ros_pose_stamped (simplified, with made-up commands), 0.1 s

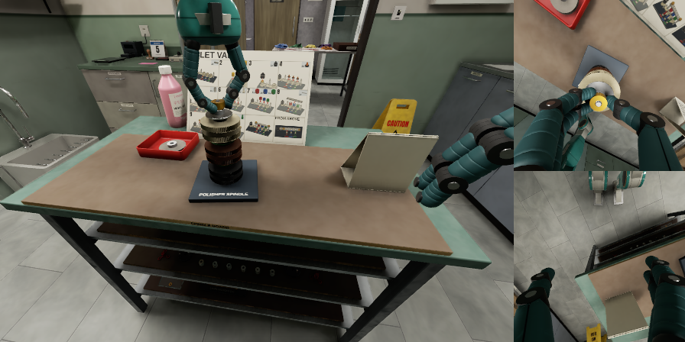R 370 -107 195, 0 0 -100, 0 100 0, 126, tips 0 -75 146, 12 74 147, -12 74 147. L 463 266 195, 0 2 -100, 79 -61 -1, 13, tips 0 17 144, 12 -13 146, -12 -14 146. Base. Camera 185 41 306, 70 38 -60, 47 -88 0
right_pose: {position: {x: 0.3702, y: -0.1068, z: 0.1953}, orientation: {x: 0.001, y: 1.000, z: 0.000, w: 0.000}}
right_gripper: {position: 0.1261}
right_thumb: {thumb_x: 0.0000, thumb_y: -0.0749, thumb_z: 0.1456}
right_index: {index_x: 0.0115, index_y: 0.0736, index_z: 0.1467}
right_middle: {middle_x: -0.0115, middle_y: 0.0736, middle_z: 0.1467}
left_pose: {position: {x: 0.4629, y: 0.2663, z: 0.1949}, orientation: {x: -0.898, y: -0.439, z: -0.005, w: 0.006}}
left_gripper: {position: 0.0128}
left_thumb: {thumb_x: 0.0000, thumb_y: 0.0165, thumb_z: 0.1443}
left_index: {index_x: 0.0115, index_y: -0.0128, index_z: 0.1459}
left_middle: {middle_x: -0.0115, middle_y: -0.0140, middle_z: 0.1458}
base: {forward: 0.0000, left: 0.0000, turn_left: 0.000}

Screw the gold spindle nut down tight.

right_pose: {position: {x: 0.3698, y: -0.1070, z: 0.1955}, orientation: {x: 0.001, y: 1.000, z: 0.000, w: 0.001}}
left_pose: {position: {x: 0.4621, y: 0.2658, z: 0.1960}, orientation: {x: -0.896, y: -0.444, z: -0.005, w: 0.004}}
left_gripper: {position: 0.0000}
left_thumb: {thumb_x: 0.0000, thumb_y: 0.0131, thumb_z: 0.1428}
left_index: {index_x: 0.0115, index_y: -0.0103, index_z: 0.1449}
left_middle: {middle_x: -0.0115, middle_y: -0.0115, middle_z: 0.1448}
base: {forward: -0.0002, left: -0.0001, turn_left: 0.000}
